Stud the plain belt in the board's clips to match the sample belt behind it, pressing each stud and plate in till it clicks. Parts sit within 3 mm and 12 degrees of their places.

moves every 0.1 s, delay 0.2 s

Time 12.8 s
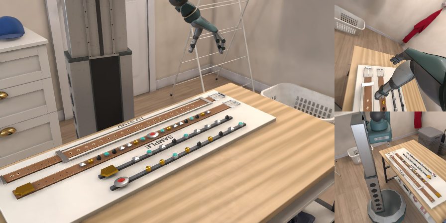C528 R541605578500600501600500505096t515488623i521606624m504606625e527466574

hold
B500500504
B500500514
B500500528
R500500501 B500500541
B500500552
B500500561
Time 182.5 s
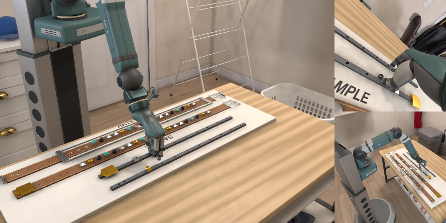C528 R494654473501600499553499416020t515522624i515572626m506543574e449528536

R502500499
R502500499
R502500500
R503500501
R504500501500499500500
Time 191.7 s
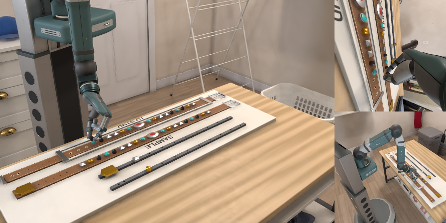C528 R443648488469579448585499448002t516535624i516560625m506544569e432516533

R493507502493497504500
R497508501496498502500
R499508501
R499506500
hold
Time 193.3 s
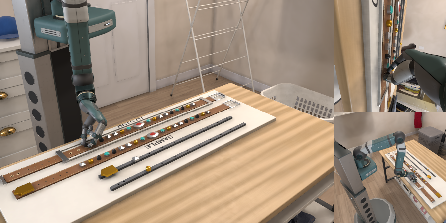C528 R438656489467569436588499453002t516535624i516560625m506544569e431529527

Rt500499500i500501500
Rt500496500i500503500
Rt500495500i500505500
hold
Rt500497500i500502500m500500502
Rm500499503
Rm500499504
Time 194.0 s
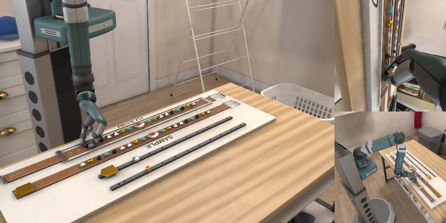C528 R438656489467569436588499453010t515529625i516565625m506544569e431529527

Rm500500502
R500499500m500500502
R500495500m500501502
R500491500t500499500i500501500
R503487498503501498500
R507485495506503497500t500499500i499501500
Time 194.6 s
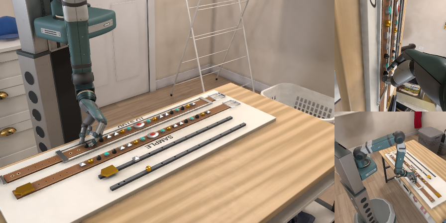C528 R438654489467569436588499453010t515529624i516565625m506543573e431528527

R515486489508503495500t500499500
R522489484510504494500
R529493480511504493500
R533496478511504493500
R535498477511505493500
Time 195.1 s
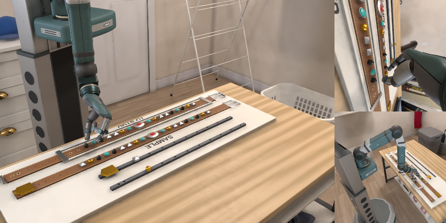C528 R448648483470582450585499447012t515527624i515566625m507544574e433516533

R535498477511506492500
R535498478510508492500
R535498478510509492500
R535499478510509491500
R534499478509510491500
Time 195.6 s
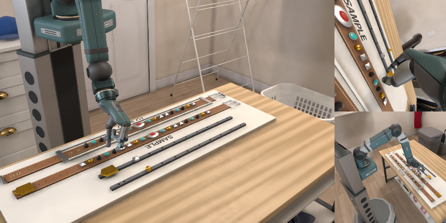C528 R464648472477592470578499438012t515527624i515566625m507544574e437516534

R534499478508511491500
R533500479508512490500
R525501484506511492500
R516501489504508494500
R513501491503507494500
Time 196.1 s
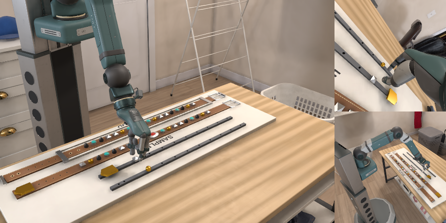C528 R484648460489599491562500421012t515527624i515566625m507544574e443526533

R512502492503507494500
R510505493503508494500
R507506495503509494500
R503505497502506496500
R501503499
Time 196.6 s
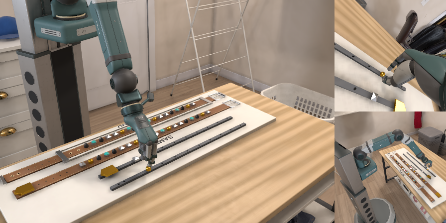C528 R490650457498600498551499414012t515527624i515566625m507544574e445531532

hold
hold
R500506500
R500511500
R500511501
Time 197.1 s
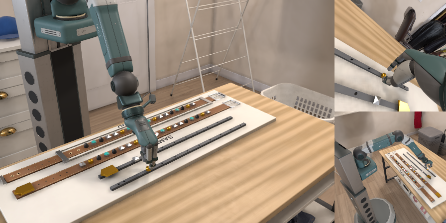C528 R490651456500600499548499412012t515527624i515566625m507544574e445533532

R500507501
R500503500
hold
hold
Rt500506500i500495500
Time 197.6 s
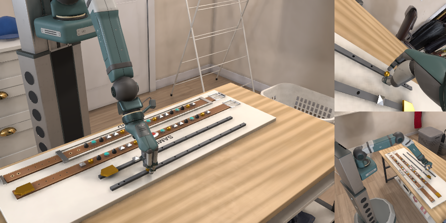C528 R490655457500600499548499412012t515527624i515566625m507544574e445536531

R500500500
Ri501495500
Rt500505500i501494500
Rt500503500
Rt500503499i500497499
R500499500t500504498i500496498m500500498
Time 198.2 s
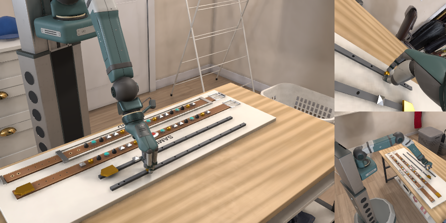C528 R490655457500600499548499412005t515533625i516561626m507544574e445536531

R500495500i500497498m500500497
R499490500
R496486502m500500497
R490486505500501500500
R480488509500502500500
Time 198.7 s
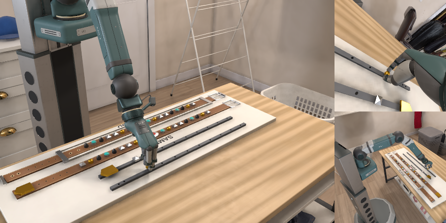C528 R489652457500600499548499412004t515533624i516561625m507544571e445533532

R471492514500504500500
R463496517500505500500
R457499520501505500500
R455500521501506501500
R455500521500506500500m500500498
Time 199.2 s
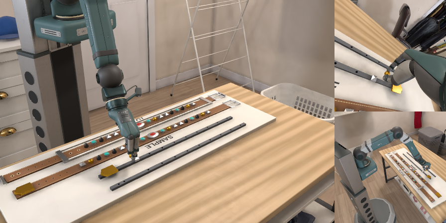C528 R475648463501600499542498409004t515533624i516561625m507544570e440523533

R455501520500507500500
R454501520501507500500
R454500520501507501500
R455501520501507501500
R460503518500507500500
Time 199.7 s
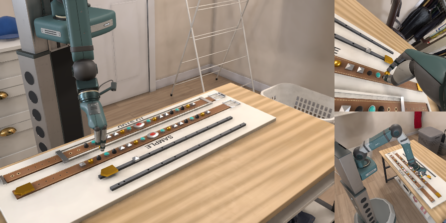C528 R451648475501600499530499405004t515533624i516561625m507544568e429514533

R465506515500507500500
R475510510500505500500
R485513506
R492513503501501501500
R497510500
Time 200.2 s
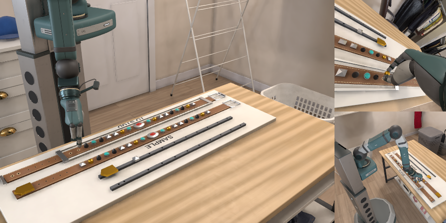C528 R433651483501600498519498402004t515533624i516561625m507544568e420512531

R499507500
hold
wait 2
R500501500
Rt501502500
R501501500t500501500i500499500
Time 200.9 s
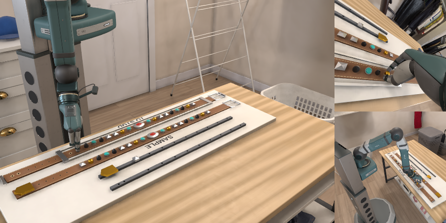C528 R432655483500600499519499402004t515533624i516561625m507544568e420516529

Rt500499500i500501500
Rt500497500i500504500
Rt500496500i500504500
hold
Rm500500502
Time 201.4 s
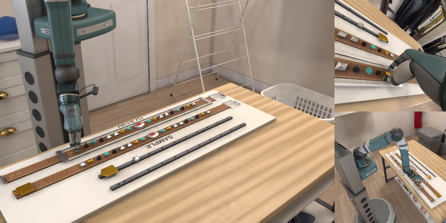C528 R432655483500600499519499402007t515531624i516563625m507544568e420517529

Rt500498500i500501500
Ri500501500m500501503
Rm500500502
R500499500m499500502
R500495500m499500502
R500491500m500500502
R504487499499498501500m500500502
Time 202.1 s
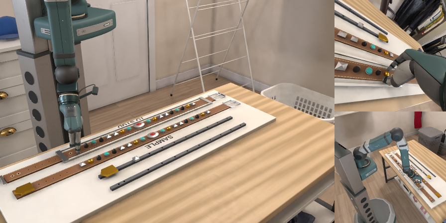C528 R432655483500600499519499402012t515527624i516566625m507544571e420517529

R510485497499496502500
R520488494500493502500m500500502
R530491491500490503500
R538495489499488503500
R544498488499487503500
